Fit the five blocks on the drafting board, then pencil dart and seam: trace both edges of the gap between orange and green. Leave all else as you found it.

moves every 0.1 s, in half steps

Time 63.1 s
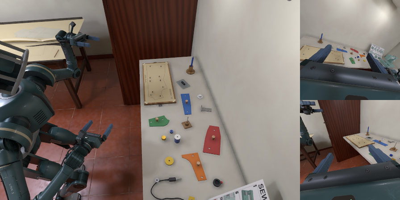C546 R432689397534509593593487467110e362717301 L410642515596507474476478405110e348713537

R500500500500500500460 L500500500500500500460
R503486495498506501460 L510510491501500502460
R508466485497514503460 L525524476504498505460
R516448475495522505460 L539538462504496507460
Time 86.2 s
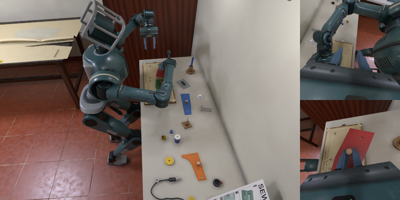C546 R517716545484568571598500522017e508682431 L494660520503568427400500497044e468660620

R468516555502462499500
R470518554501464498500
R471518552499466498500
R473520545500468500500
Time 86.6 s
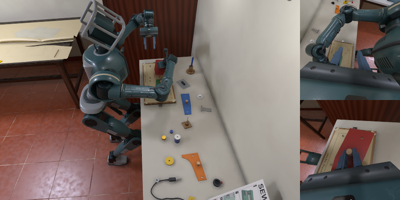C546 R510720556465568564588500548017e508687447 L494660520503568427400500497044e468660620

R481520535500476500500
R488518522502484499500
R493510510
hold
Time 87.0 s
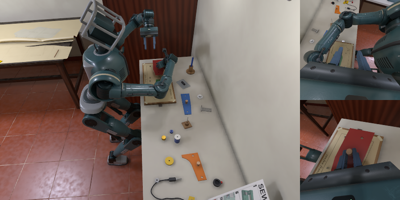C546 R508723560459568561583500556017e507690455 L494660520503568427400500497044e468660620

hold
hold
R504506499
R506514498500502500500
R507522496498504501500
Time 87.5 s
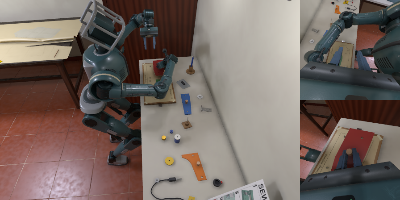C546 R508724560459568561583499556017e507690455 L494660520503568427400500497044e468660621

R507526496500504500500
R505526496500504500500
R503524497
R502522499
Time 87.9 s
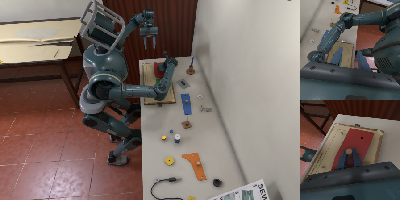C546 R509730559461568562584500554017e506693454 L494660520503568427400500497044e468660621

R502520499
R500514500
R500510500
R500506500
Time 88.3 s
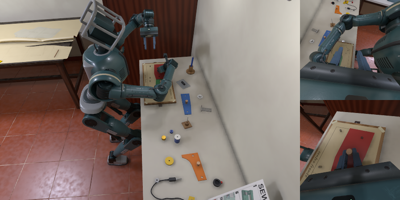C546 R509733559461568562584500554017e505695454 L494660520503568427400500497044e468660621

hold
hold
R500502500500500500510
R500502500500500500508
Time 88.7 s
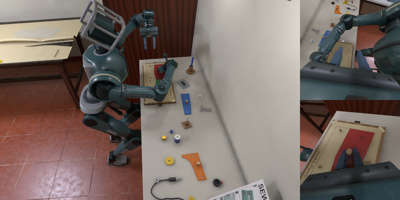C546 R509733559461568562584499554020e505695454 L493660520503568427400500497044e468660621

R500502500
hold
R500492500
R499478498
R504462491500504500519
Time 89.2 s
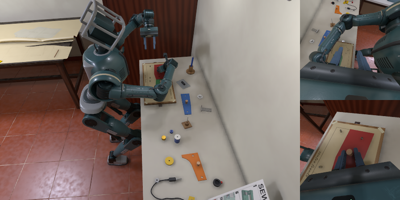C546 R509731559461568562584500554025e506694454 L494660520503568427400500497044e468660621

R507458475500510500500
R514462454500518500500e511470437
R521472434500528500500e506474411
R527480420500534500500e500476396
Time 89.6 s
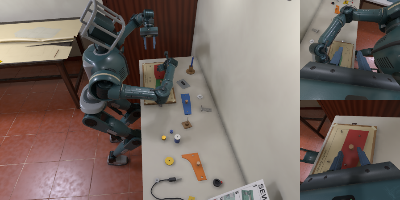C546 R513723550470568567591499541044e508688441 L493660520503568427400500497044e468659621

R529484411501536502500e490482393
R530486408501538502500 L512508499502496499500
R528484409500538500500 L531522493502488499500
R530486406498538501500 L551540490500480500500
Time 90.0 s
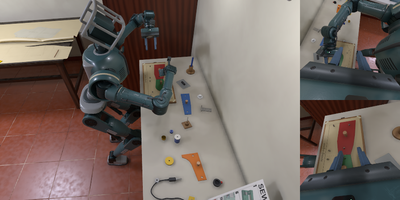C546 R519720530490568573599499514044e504684418 L497663520506569427400501493044e468660620

R530486406501536502500 L568550489498474501500
R530488408501536502500 L575558487500472500500
R530486408500538500500 L581562485500470500500e514508492
R530486406500538500500 L584564487500468500500
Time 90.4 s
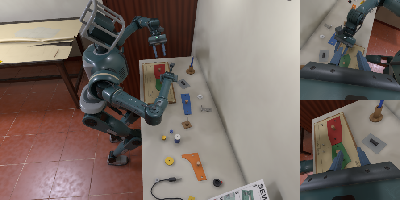C546 R526717510511567573599499486044e495679399 L513675517520568430404500473044e471663619

R529486404498538501500 L584562487499468498500
R531486404498538501500 L585562486499468498500
R531486404500538500500e440482442 L584562487500468500500
R531486404500538500500e440482448 L584564489500466500500
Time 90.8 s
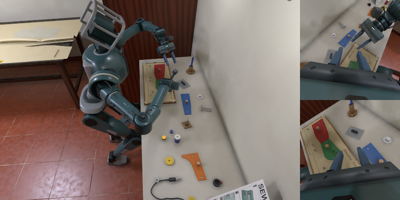C546 R533713489531567567591499458044e483676384 L531688515536568436413500451044e477665614

R529486404500536500500e439488455 L584564489500466500500
R529486404500536500500e442494462 L584562489500468500500
R531486402500538500500e440492463 L584562489499468498500
R531486402498538501500 L582564489499468498500
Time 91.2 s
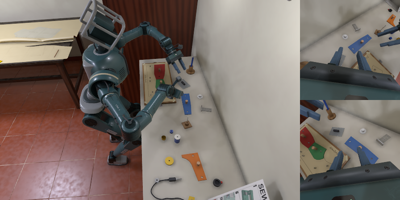C546 R539710468549567556576500435044e470674375 L549702512550569447427500432044e485669606

R529486403498538501500 L582562489500468500500
R528486401500538500500 L582562489500466500500
R528488401500538500500 L580560488500468500500
R528486401500538500500 L572556490500472500500
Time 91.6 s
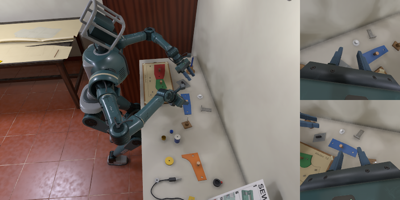C546 R544707449561567542557500418044e459673370 L564714511560569458443500418044e493676595

R527486403500538500500 L559546494499476498500
R525488412498534499500 L539530497499482498500e514514467
R521490428498528499500 L518512499e508498483
R513492451500518500500 Le503496495
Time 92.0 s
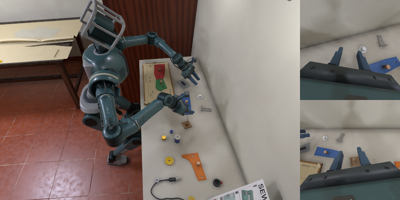C546 R551704427571567523531499405044e453672368 L575723510566568468456500410044e496679587

R504496478500508500500 L500500500
hold
hold
hold
B498498500
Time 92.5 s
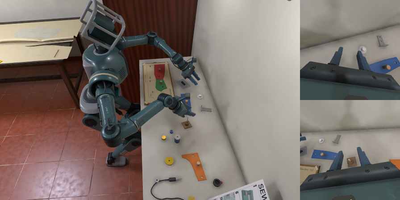C546 R551704424572567520528499404044e452672368 L575723510566568468456500410044e496679587

B494493500
B488486501
B481479501
B476474501
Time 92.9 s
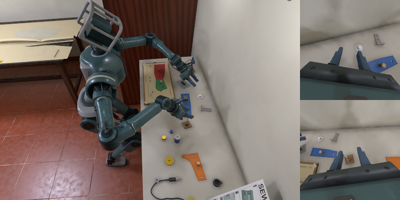C546 R547704419571567520528499404044e448672362 L571723504566568468456500410044e491679582

B472470501
B470467502
B470466502
B471467502
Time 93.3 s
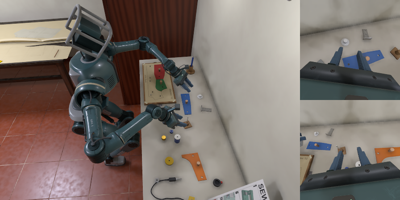C546 R535704405571567521529499404044e437672348 L559723490566568468456500410044e479679568

B473470501
B476474501
B482480501
B488487501
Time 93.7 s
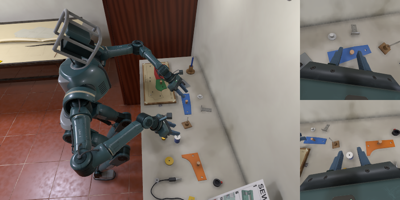C546 R526704393571567521529499404044e428672336 L549723479566568469457501410044e469679556

B494494500
hold
hold
hold
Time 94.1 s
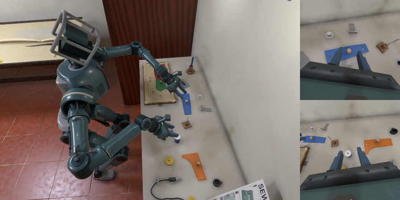C546 R525704392571567521529499404044e426672334 L548723477566568469457500410044e468679554

hold
L503512497500500500490
L509528493500498500500
L512540492
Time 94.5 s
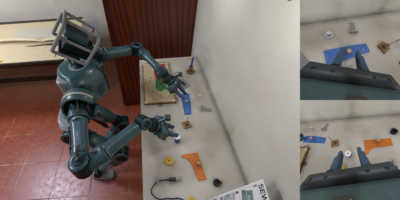C546 R525704392571567521529499404044e426672334 L549725477566568469457500410035e468681553

L514542492500498500500
L514540492
L512538492
L510530493
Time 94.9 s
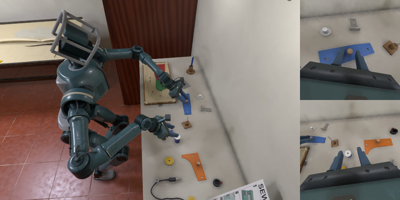C546 R525704392571567521529499404044e426672334 L552733475566568469458500409034e469686549

L507520496
L504510499500498500500
hold
hold
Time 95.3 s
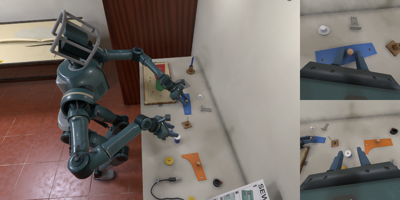C546 R525704392571567521529499404044e426672334 L553737474567568470458500409034e469687547

L500500500500500500466
hold
hold
hold
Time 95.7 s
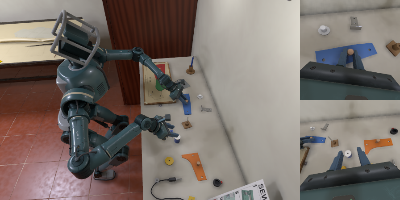C546 R525704392571567521529499404044e426672334 L553737474567568470458500409017e469687547

hold
hold
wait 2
Le498508501
Le492532500
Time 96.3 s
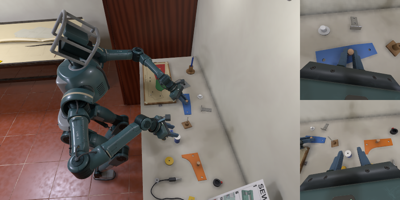C546 R525704392571567521529499404044e426672334 L553737474567568470458500409016e469688547

Le487550497
Le484556494
L502498499e484558488
L502498501e483556484
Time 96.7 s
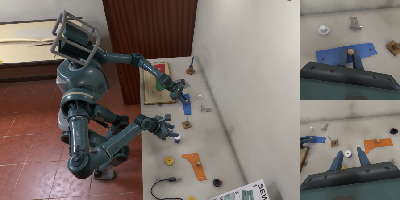C546 R525704392571567521529499404044e426672334 L553737474566568470458500409016e466700546

Le480554481
Le479552477
L501500502498498501500e480552472
Le479548469
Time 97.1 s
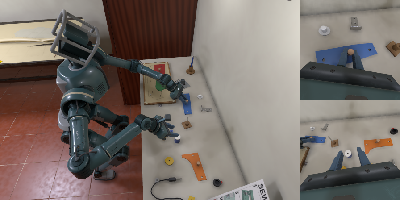C546 R525704392571567521529499404044e426672334 L553737474566568469458500409016e462711541

Le477546463
L501500502e478542460
Le480538460
L501500502
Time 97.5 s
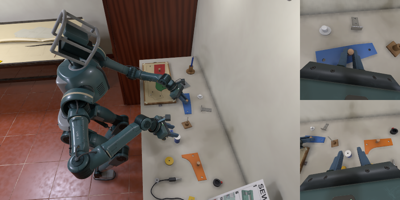C546 R525704392571567521529499404044e426672334 L553737474566568469458500409016e458720532

hold
hold
hold
L500484500
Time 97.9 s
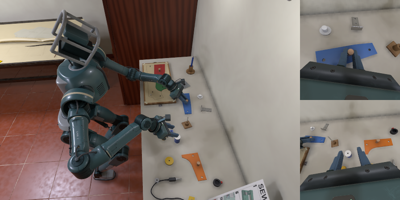C546 R525704392571567521529499404044e426672334 L553737474566568469458500409016e457721532

L499466502e513480515
L493452510e513476525
L482448524
L470452542500500500500
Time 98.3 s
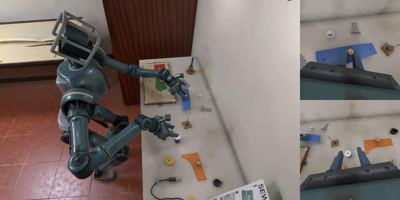C546 R525704392571567521529499404044e426672334 L550727478566568469458500409016e459717536

L459456561
L450466574
L444472580
L440480583500498500500
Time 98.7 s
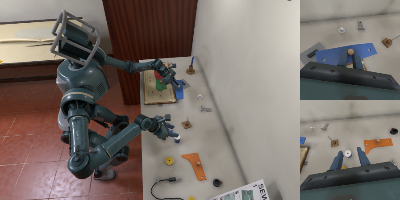C546 R525704392571567521529499404044e426672334 L539719494567568469458500409016e453718550

L439486586
L440492588
L440494588
L441498585
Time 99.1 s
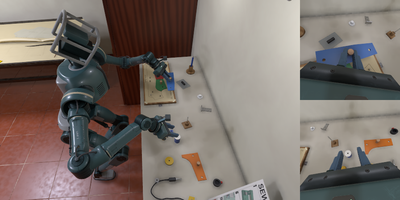C546 R525704392571567521529499404044e426672334 L526717512567568470459500409016e441719567

L439500586
L440504588
L440506588e408482565
L440508588
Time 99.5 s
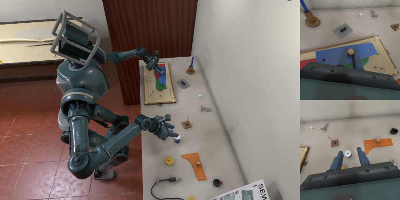C546 R525704392571567521529499404044e426672334 L514718528567568470459500409016e422716582

L437508586
L439510586501498502500e394464544
L441512585e394482524
L444516580e404498504
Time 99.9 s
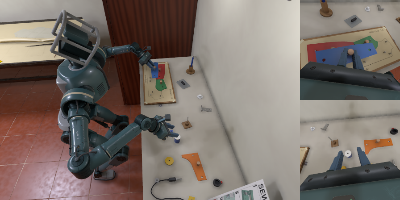C546 R525704392571567521529499404044e426672334 L499720548567568470459500409016e400709591

L448520573e416512490
L460522557
L474522541502498499500
L487514520
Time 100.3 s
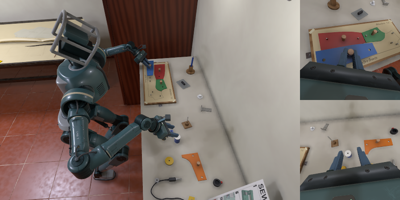C546 R525704392571567521529499404044e426672334 L491724558567568470459500409016e385712589

L496506507
hold
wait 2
L501506498
L503512495
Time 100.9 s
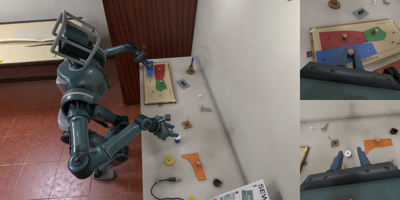C546 R525704392571567521529499404044e426672334 L491724558567568470459500409016e384713588

L502518493
L502520491
L500522494500502500500
L501522496
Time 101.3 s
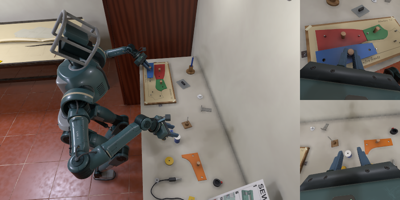C546 R525704392571567521529499404044e426672334 L492728557567568470459500409016e384714587

L500522500
L500520500
L500514500
L500510500
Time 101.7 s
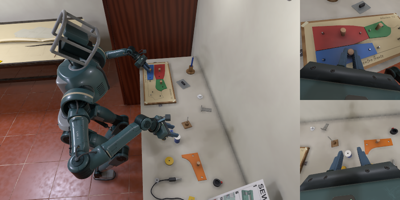C546 R525704392571567521529499404044e426672334 L492733557567568470459500409016e383716586

L500506500
hold
hold
L500504500501500502510
